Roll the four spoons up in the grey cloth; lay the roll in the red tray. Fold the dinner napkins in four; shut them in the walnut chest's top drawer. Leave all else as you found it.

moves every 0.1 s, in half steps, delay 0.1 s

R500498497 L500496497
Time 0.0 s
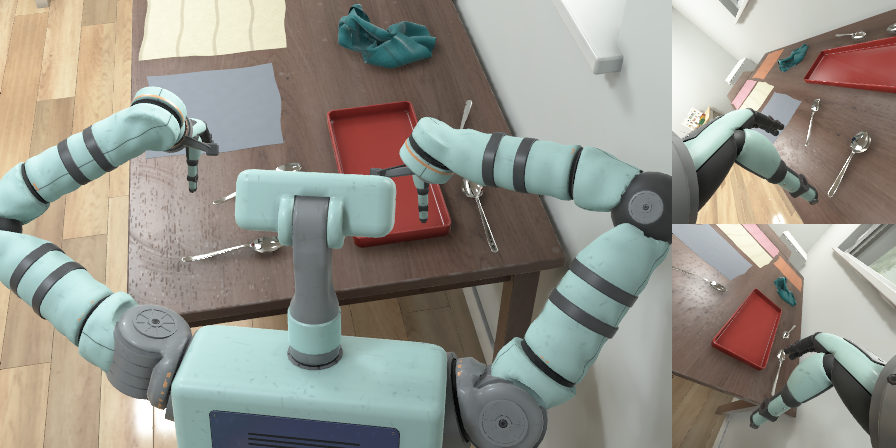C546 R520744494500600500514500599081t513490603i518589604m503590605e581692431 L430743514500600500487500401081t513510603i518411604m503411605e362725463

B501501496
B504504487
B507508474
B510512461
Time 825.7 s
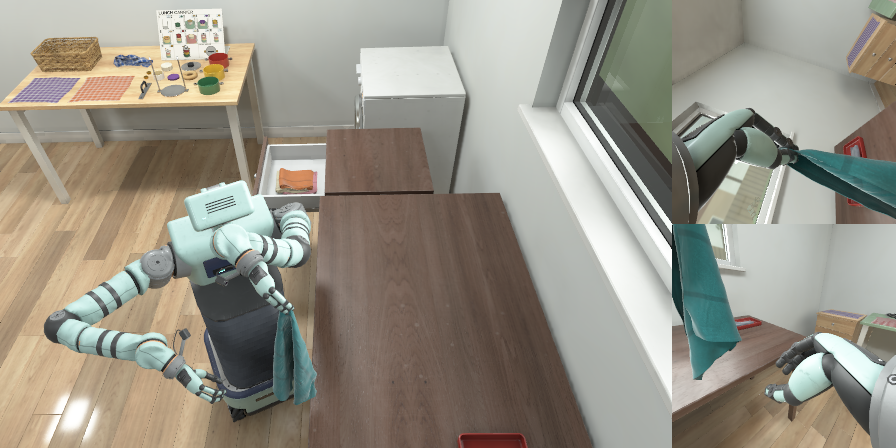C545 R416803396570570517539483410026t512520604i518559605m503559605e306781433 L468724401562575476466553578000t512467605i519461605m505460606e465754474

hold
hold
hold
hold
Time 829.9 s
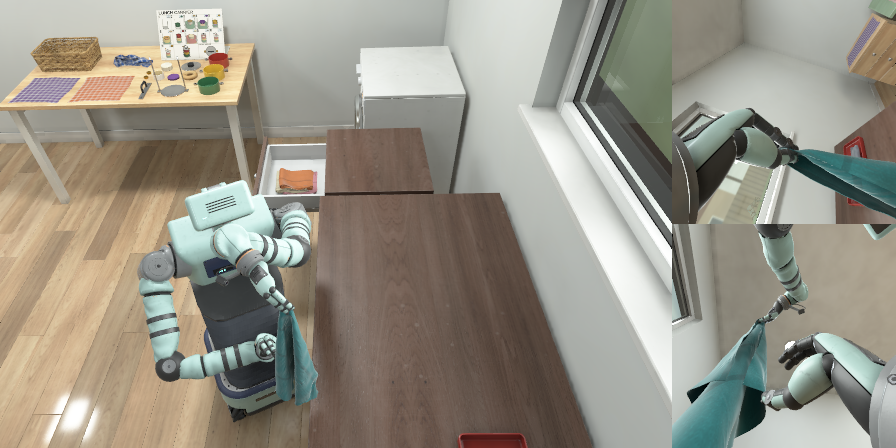C545 R452803418548466419464408517044t512511604i518568605m503567605e366834431 L469724401562575476466553578000t512467605i519461605m505460606e465754474

R512498505490506496500
R504498504496502499500
hold
hold
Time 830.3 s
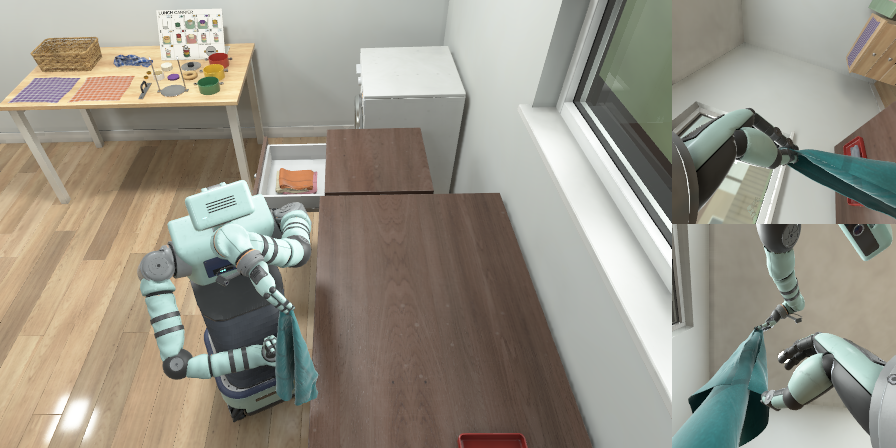C545 R454803419543459420463411525044t512511604i518568605m503567605e371834433 L469724401562575476466553578000t512467605i519461605m505460606e465754474

hold
hold
R499496501
R499496499
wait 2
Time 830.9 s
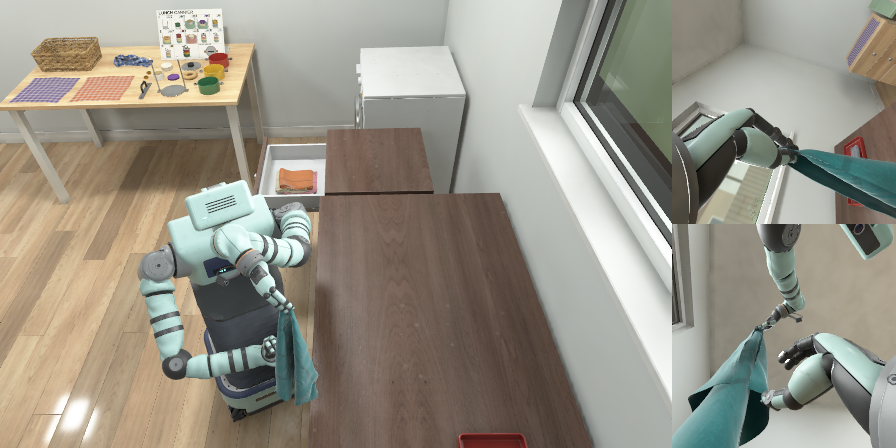C545 R454803418544460420463410525044t512511604i518568605m503567605e371834433 L469724401562575476466553578000t512467605i519461605m505460606e465754474

hold
R500496497497500497500
R501496490494500497500
R503496484494502497500
R505494477493502496500
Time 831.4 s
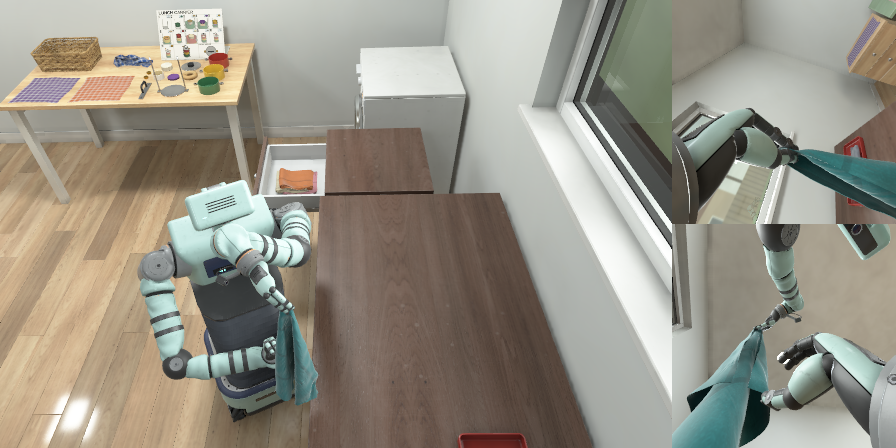C545 R454803417543457420462411527044t512511604i518568605m503567605e371833433 L469724401562575476466553578000t512467605i519461605m505460606e465754474

R504494474491502495500
R505492477491502495500
R505490480490500496500
R503488484493500496500
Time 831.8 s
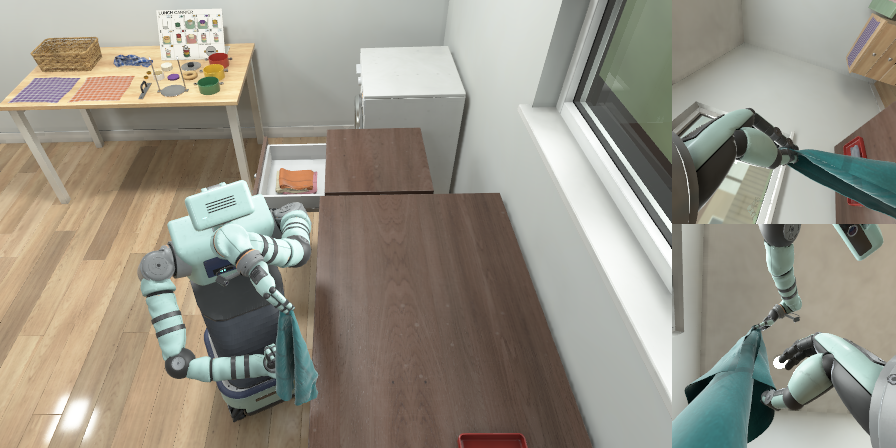C545 R455802411540451423459415533044t512511604i518568605m503567605e374833433 L469724401562575476466553578000t512467605i519461605m505460606e465754474

R504486487493500496500
R504484490493500496500
R503484494
R500484497499500499500
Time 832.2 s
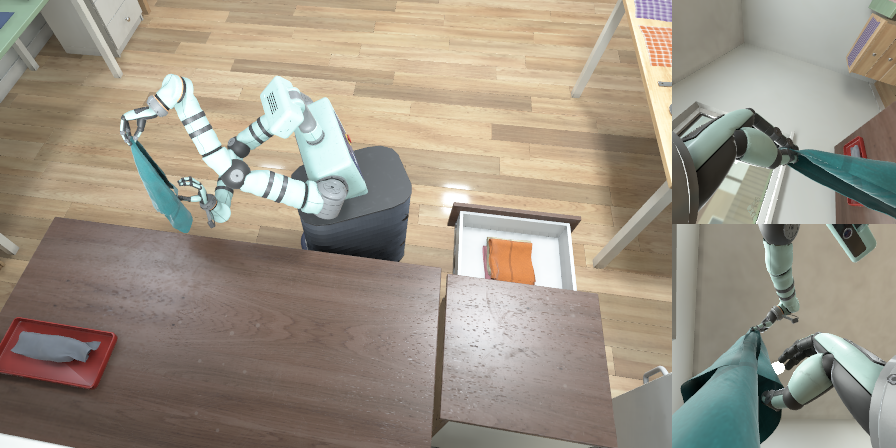C558 R346823487421445474544418536044t512511604i518568605m503567605e384854562 L338747476466575443582553521000t512467605i519461605m505460606e410777468

R500484500499500502500
R502484501
R503484499
R503486499
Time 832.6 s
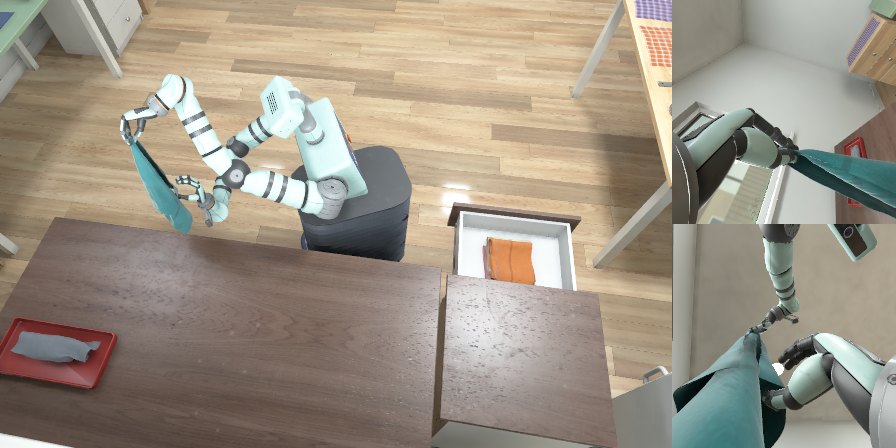C558 R345820487421444474545419537044t512511604i518568605m503567605e383853562 L338747476466575443582553521000t512467605i519461605m505460606e410777468

R502488501
R502490501
R504492500
hold
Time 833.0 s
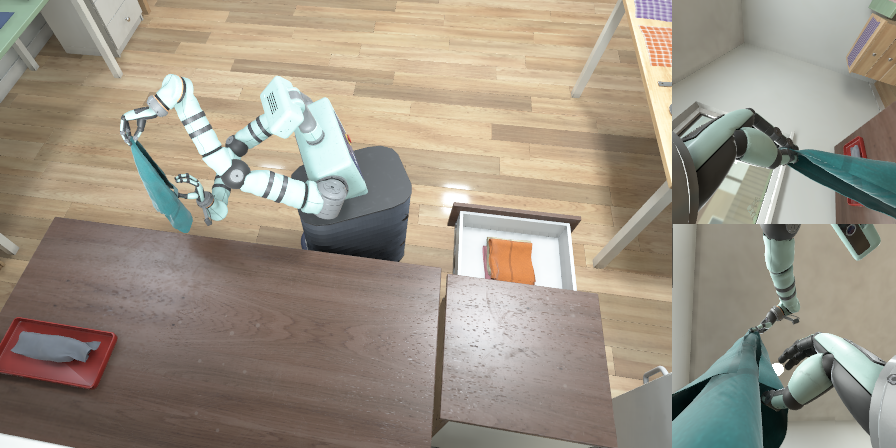C558 R345818487421444474545419537044t512511604i518568605m503567605e382852562 L338747476466575443582553521000t512467605i519461605m505460606e410777468

hold
hold
R503498499t500506500i500495500m500495500
hold
R501498498t500506500i500495500m500495500
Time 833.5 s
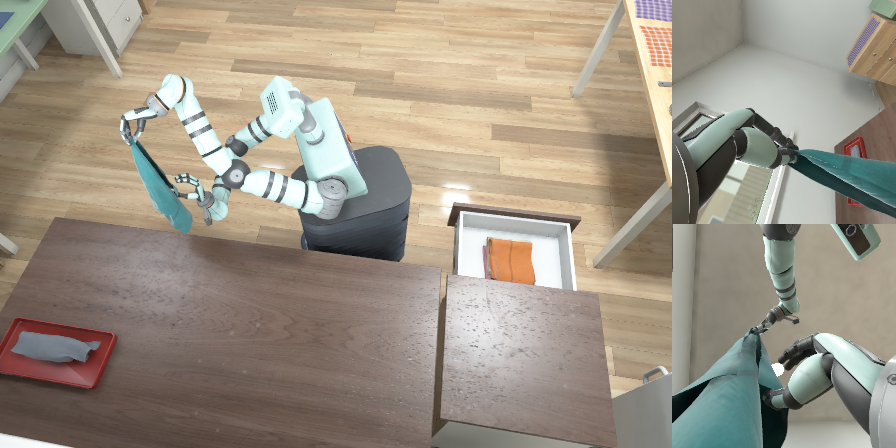C558 R345818487421444474545419537040t512513604i518565605m503565605e382852562 L338747476466575443582553521000t512467605i519461605m505460606e410777468

R501498498t500505500i500495500m500495500
R503498499t500504500i500496500m500495500
R503500499t500504500i500496500m500495500
Rt500504500i500496500m500495500
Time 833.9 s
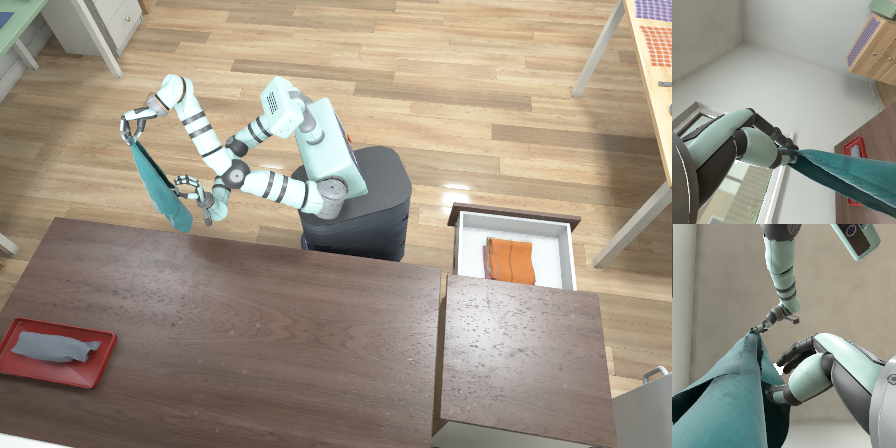C558 R345818487421444474545419537028t513519605i518560605m503559605e383852562 L338747476466575443582553521000t512467605i519461605m505460606e410777468

R503498499t500504500i500496500m500495500
R503498499t500504500i500496500m500495500
R503500499t500504500i500496500m500495500
Rt500504500i500496500m500495500
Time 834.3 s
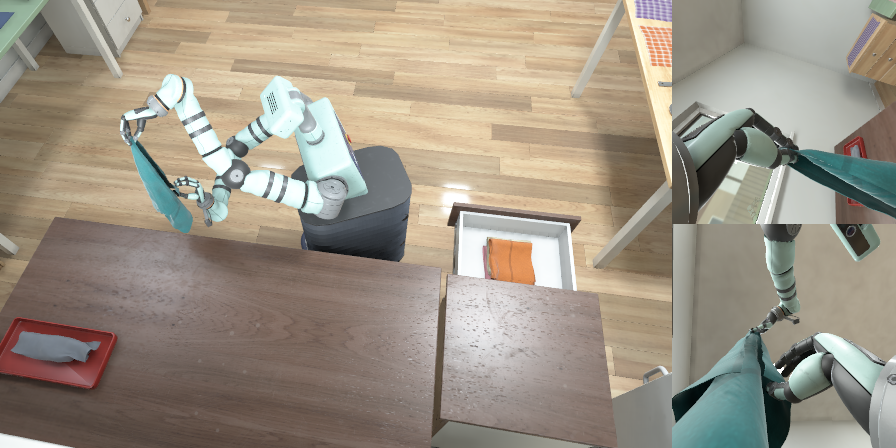C558 R345819486421444474545419537018t513523605i518555605m503553605e383852561 L338747476466575443582553521000t512467605i519461605m505460606e410777468

R504498498t500505500i500496500m500495500
Rt500505500i500495500m500495500
R503498499t500505500i500495500m500495500
Rt500505500i500495500m500494500
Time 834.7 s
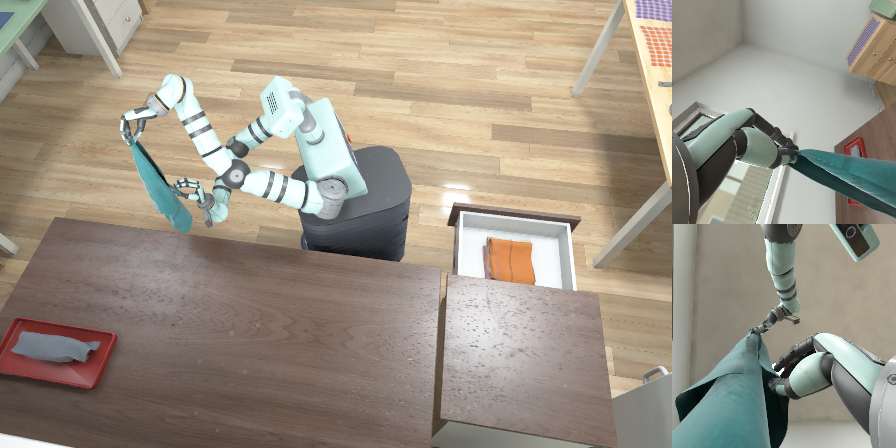C558 R346819486421444474545419537008t513529605i518550605m503547605e383853561 L338747476466575443582553521000t512467605i519461605m505460606e410777468

R503498499t500505500i500495500m500494500
Rt500505500i500495500m500494500
Rt500505500i500495500m500495500
Rt500506500i500494499
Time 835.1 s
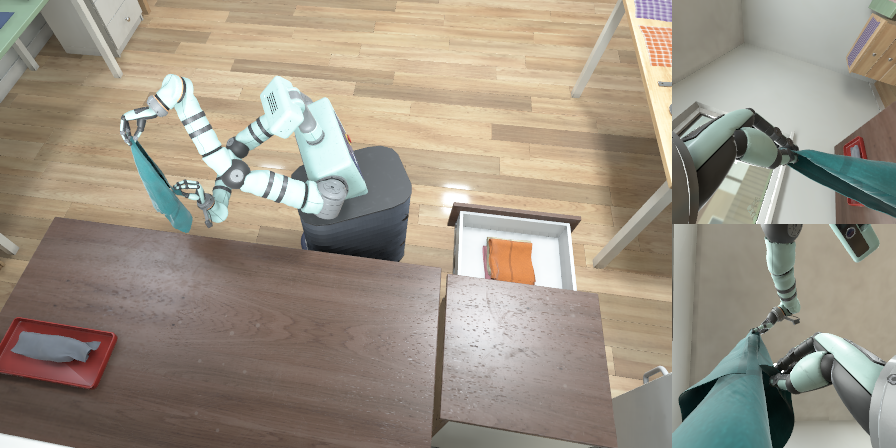C558 R346820486421444474545419537000t513533605i518545606m503541606e383853561 L338747476466575443582553521000t512467605i519461605m505460606e410777468

Rt500508499i500493498
Rt500508497i499494498m501497498
Rt501515495i498490496m501495497
Rt502520493i498487495m501493496
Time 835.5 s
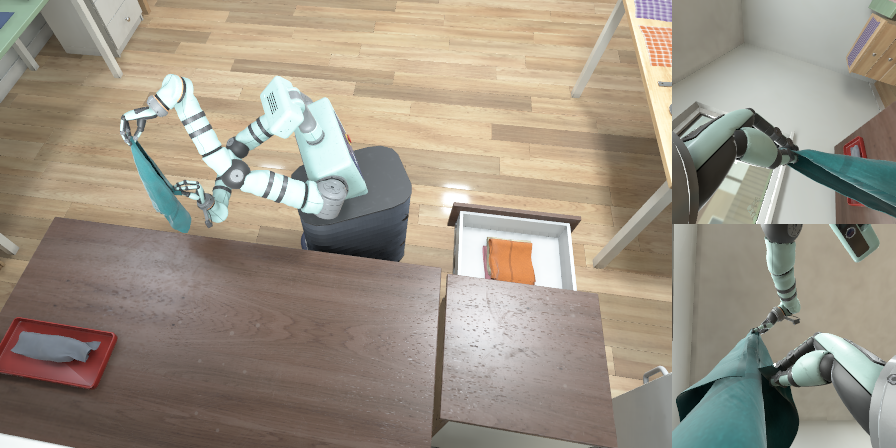C558 R346820486421444474545419537000t513534606i518543606m503540606e383853561 L338747476466575443582553521000t512467605i519461605m505460606e410777468

hold
hold
Rt502519493
hold
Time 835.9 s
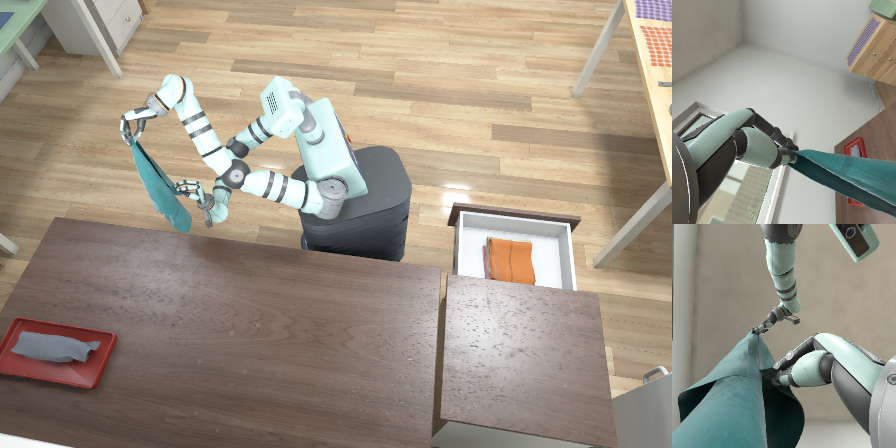C558 R346820486421444474545419537000t512535606i521540605m503540606e383853561 L338747476466575443582553521000t512467605i519461605m505460606e410777468

hold
hold
hold
hold
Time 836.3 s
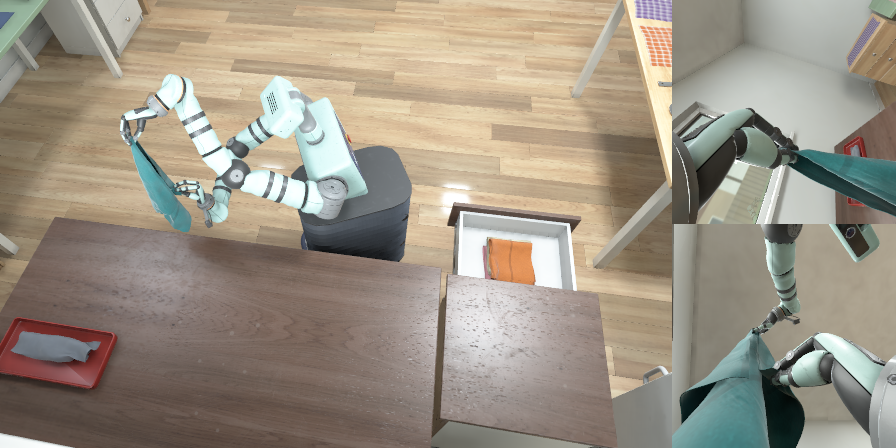C558 R346820486421444474545419537000t512535606i521540605m503540606e383853561 L338747476466575443582553521000t512467605i519461605m505460606e410777468

hold
R503494499 L505496496
R506492499499498497500e496492500 L507496490500502500500
R508488498500494493500 L508498481
R508486498501492491500 L508498472503504499500
R511482498500492488500 L510496466503506499500
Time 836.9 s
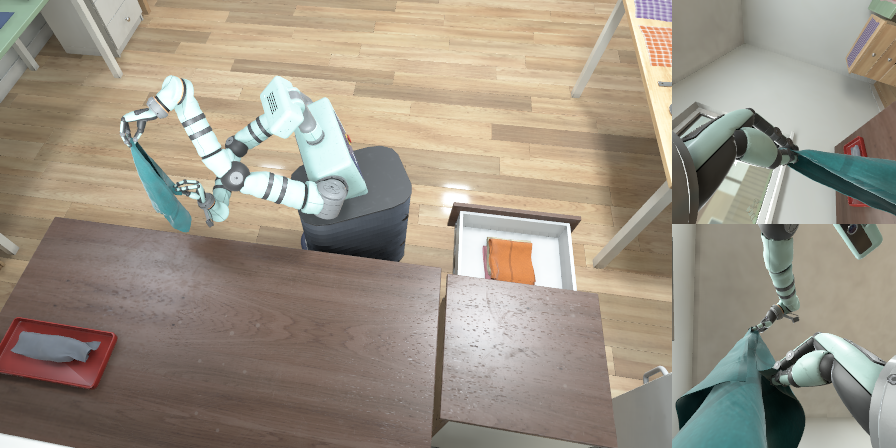C558 R346819486420446472542418538000t512535606i521540605m503540606e382851561 L338747474466575443582553520000t512467605i519461605m505460606e409778466

R514478497500490486500 L510496459501506498500
R512476496498488484500 L510496454501506498500
R512476496498488484500 L512496453503506499500
R515476495498486484500 L512496453503506499500
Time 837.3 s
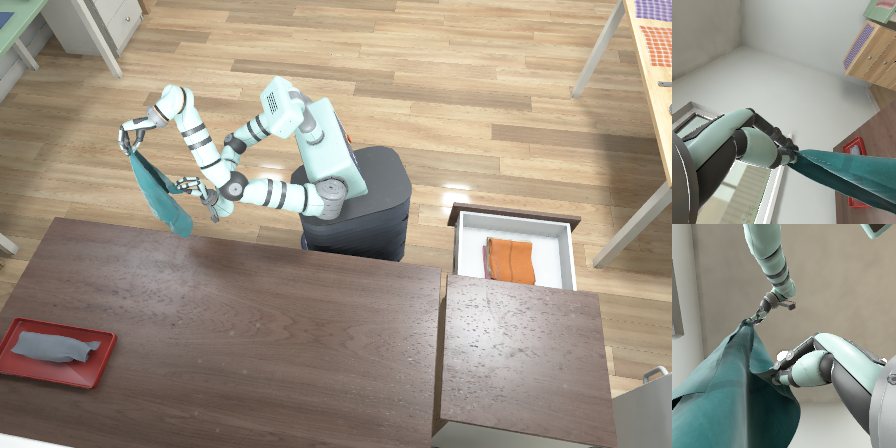C558 R348815485417455466530414541000t512535606i521540605m503540606e381850564 L339747465464576446584552517000t512467605i519461604m505460606e408781458

R515474495499486483500 L512496453501506498500
R514474497501488484500 L512494453501506498500
R517472496500488486500 L513496454504506498500
R518470495498486484500 L515496455504506498500
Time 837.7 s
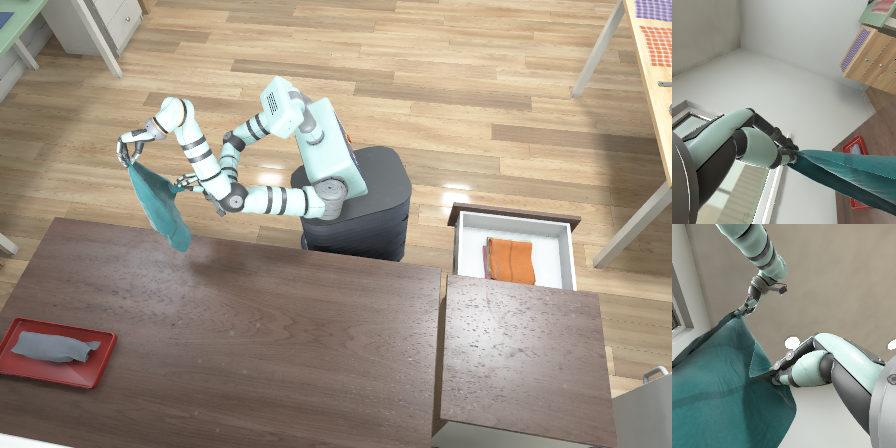C558 R351811483416466458514411544000t512535606i521540605m503540606e380849566 L341747454462577449585551513000t512467605i519461604m505460606e409783449

R518470495499486483500 L515498455501506498500e509510460
R518468495499488483500 L518498454501506498500e511508457
R520466494499488483500e493490493 L519498455503508499500
R520468494499488483500e495488492 L516500453503508499500
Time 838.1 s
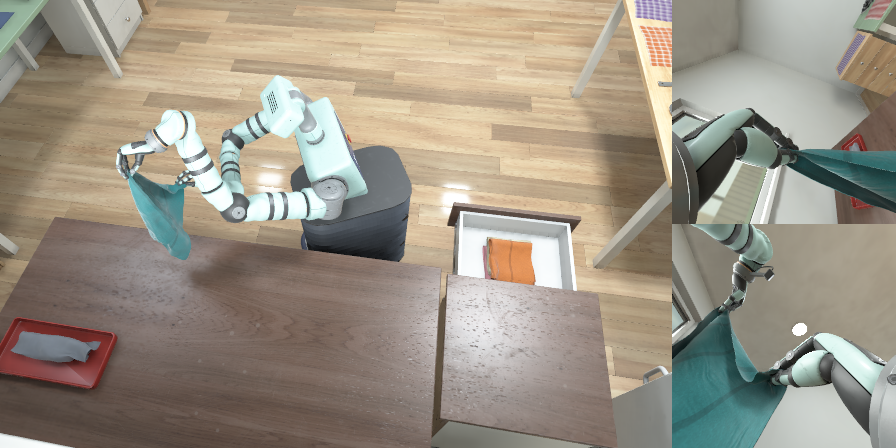C558 R354805481417476450498411545000t512536606i521540605m503540606e379847565 L344747444460579453586550510000t512467605i519461604m505460606e411784441

R519464493498488484500 L518494454503506499500
R522468492498486484500 L520498458502506497500
R520468494499486483500 L520500458502506497500
R519468496499486483500 L518502457503506499500
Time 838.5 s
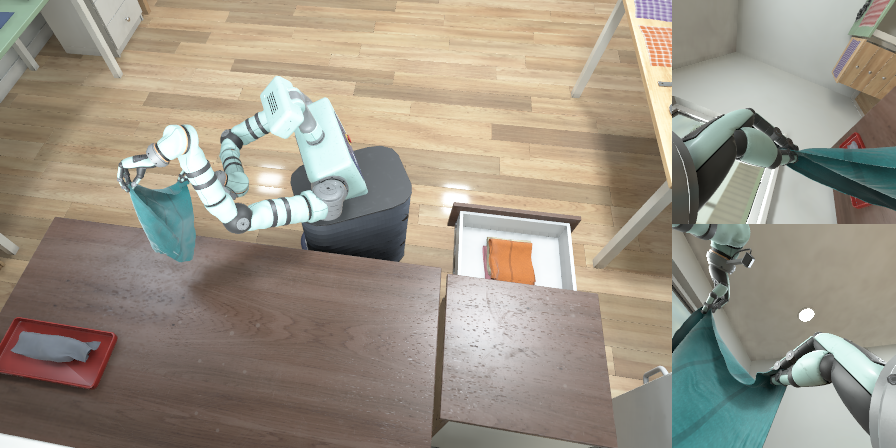C558 R358798479420487442482412545000t512536606i521540605m503540606e379845563 L347747434459580457587548506000t512467605i519461604m505460606e413786433

R520470494499488483500 L519504460503506499500
R522472492499488483500 L521506461503508499500
R522474492498488484500e499492483 L522512462501508498500
R523476491498486484500 L523516465501506498500
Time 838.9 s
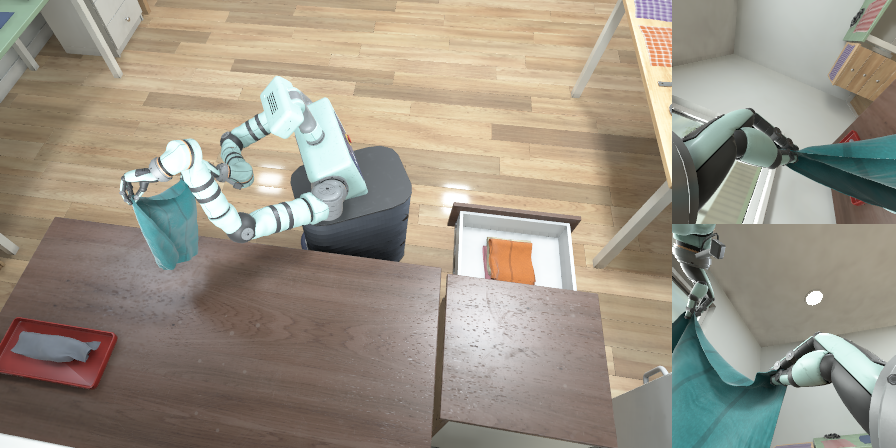C558 R362793477425497434466416542000t512536605i521540605m503540606e379845559 L351749424457581461588548503000t512467605i519461604m505460606e416789427

R523476494499486483500 L524518466504506498500
R523478494499486483500 L525520469504506498500
R524478492499488483500 L525520469501508498500
R524478492499488483500 L523520468501508498500
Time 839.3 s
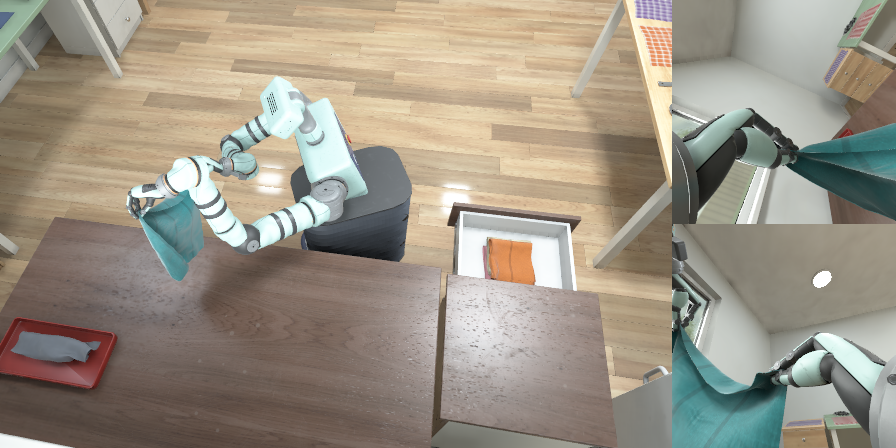C558 R367789475433506426451422539000t512536605i521540605m503540606e380844554 L355754416456583464588547499000t512467605i519461604m505460606e419795420

R524478492499486483500 L525522469503506499500
R522480492499486483500e508494477 L524524470504506498500
R520482494499488483500e502486482 L523524472502506497500
R520484494498488484500e499480487 L522526476501506498500
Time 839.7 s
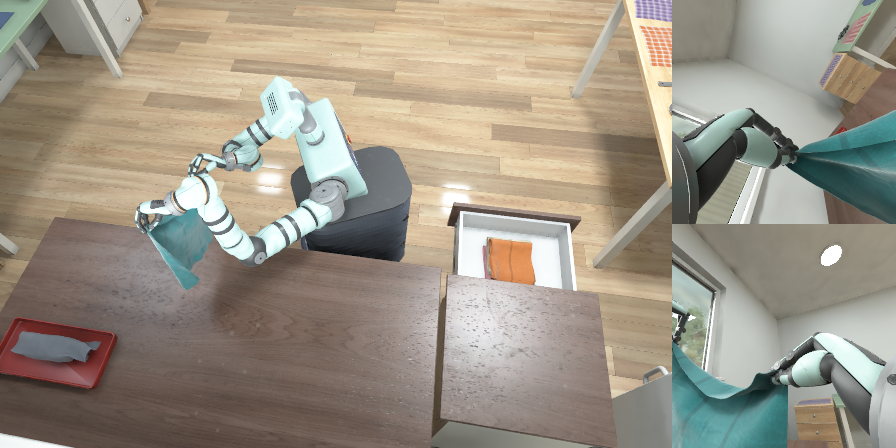C558 R373785472442515420437430533000t512536605i521540605m503540606e383843547 L360759408455583468589546495000t512467605i519461604m505460606e423801413

R520486494498488484500e497478491 L524528477501506498500
R520488494499488483500e497480491 L523532479504508498500
R520492494499488483500e502488489 L523534484504508498500
R520492494498488484500e502490489 L523534484501506498500
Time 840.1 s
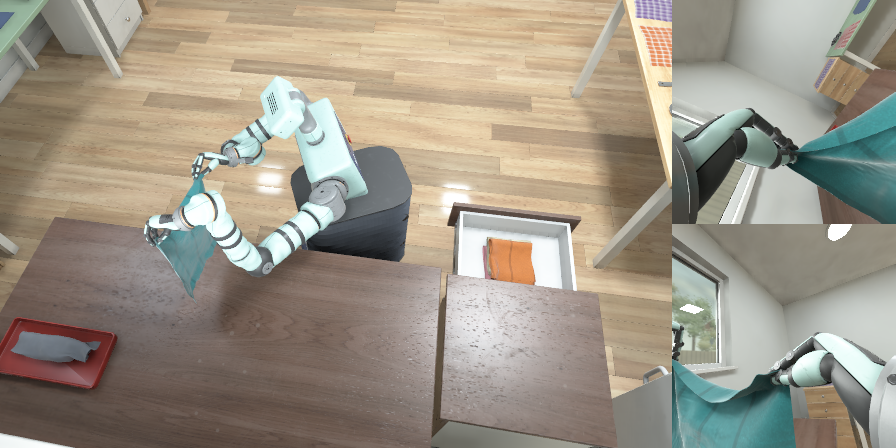C558 R377783470452521415426439527000t512536605i521540605m503540606e383839544 L365767403454584472589545491000t512467605i519461604m505459606e427808408

R519492496498488484500e499486494 L521534485501506498500
R518494495500488486500e500490493 L521534485502506497500
R518492495500488486500e500488493 L520532487502506497500
R515494495499490487500e498488496 L516526489
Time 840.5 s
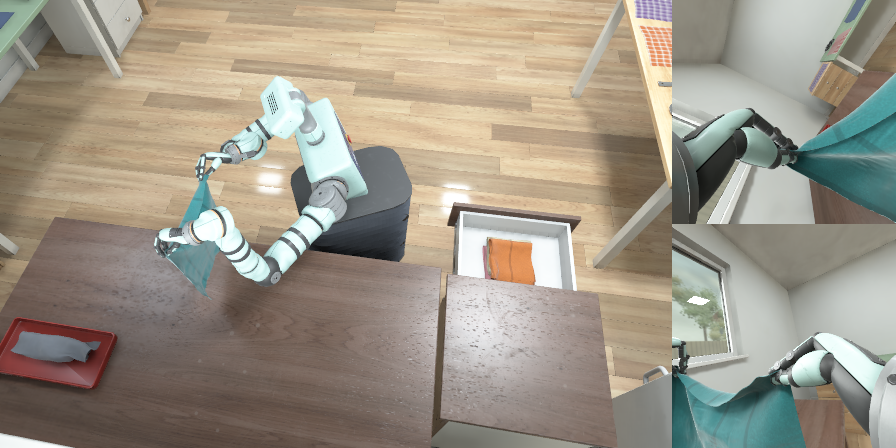C558 R381782468463525411417448520000t512536605i521540605m503540606e384836541 L369775399454585476589544488000t512467605i519461604m505459606e432816404

R513494499499494490500e497488501 L515518491503504499500
R509494501500496493500 L512512496
R507494500500496496500 L508508498
hold
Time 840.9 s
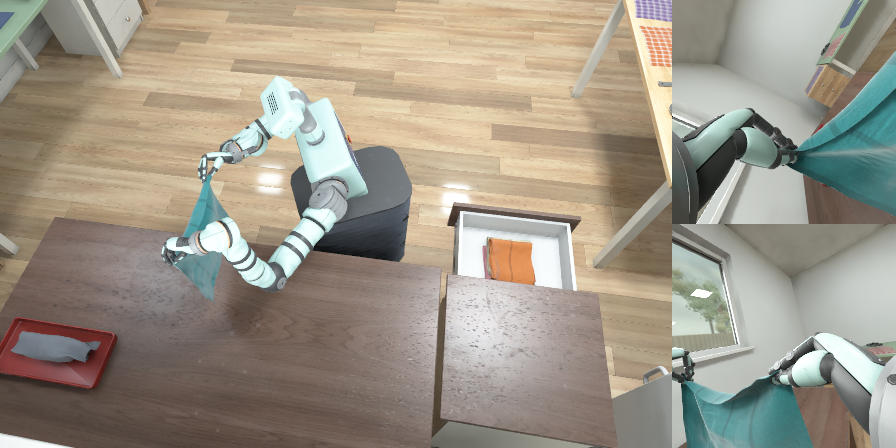C558 R384781466470528409412455516000t512536605i521540605m503540606e384834540 L372780396454586478589544486000t512467605i519461604m505459606e435821402

hold
hold
hold
hold
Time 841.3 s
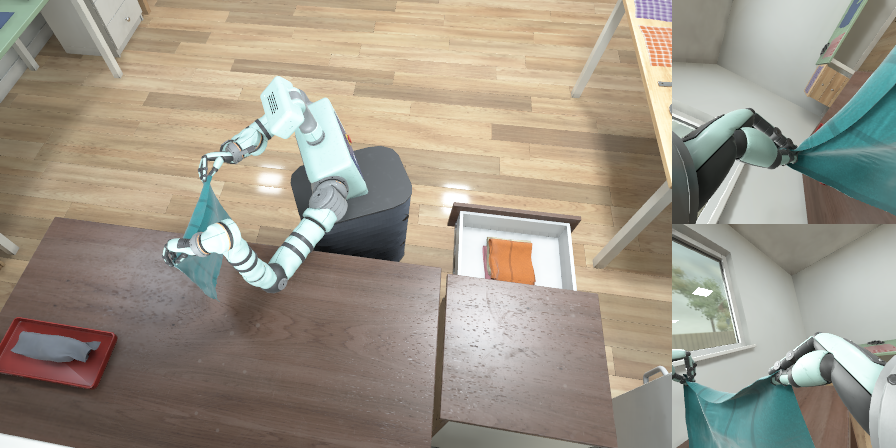C558 R384781466471528409411456515000t512536605i521540605m503540606e384834540 L373781396454586478589544486000t512467605i519461604m505459606e435821402

hold
R502498504 L501496506
R503498507 L500494507
hold
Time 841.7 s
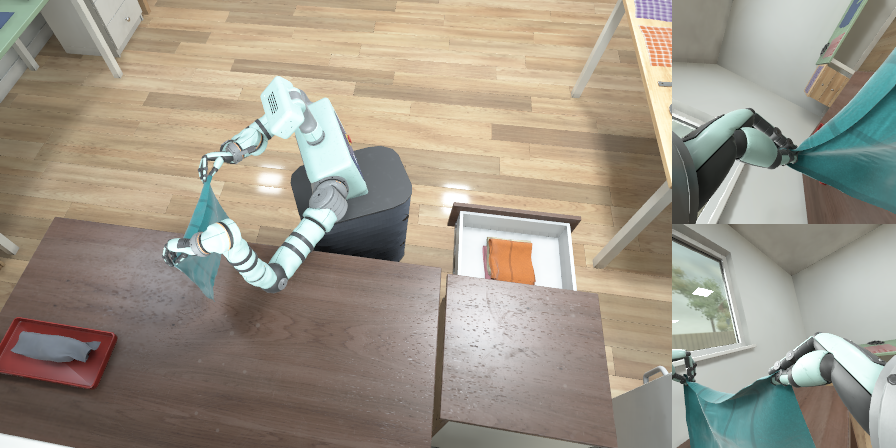C558 R384781466471528409411456515000t512536605i521540605m503540606e384834540 L373781396454586478589544486000t512467605i519461604m505459606e435821402

hold
R503496502
hold
hold
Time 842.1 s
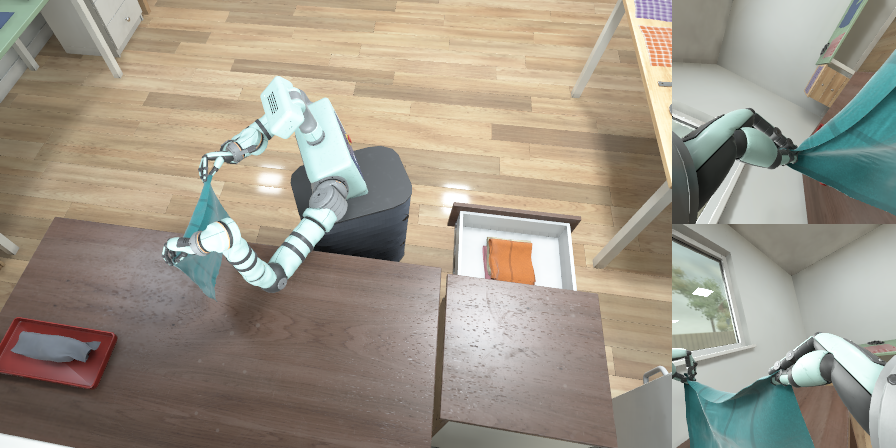C558 R384781466471528409411456515000t512536605i521540605m503540606e384835540 L372781396454586478589544486000t512467605i519461604m505459606e435821402

hold
hold
hold
Le509500494
Le545486472
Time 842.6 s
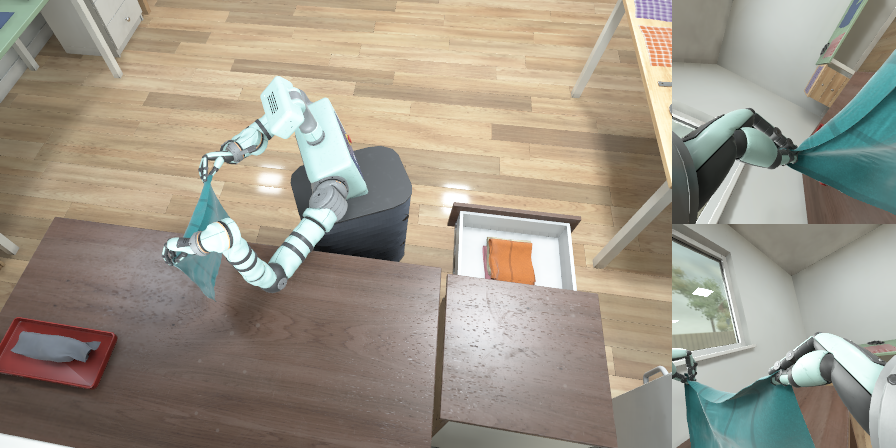C558 R384781466471528409411456515000t512536605i521540605m503540606e384834539 L372781396454586478589544486000t512467605i519461604m505459606e435821402

L502496504e572472459
L503496502499502502500e584462459
L502496504e580454468
Le576446478
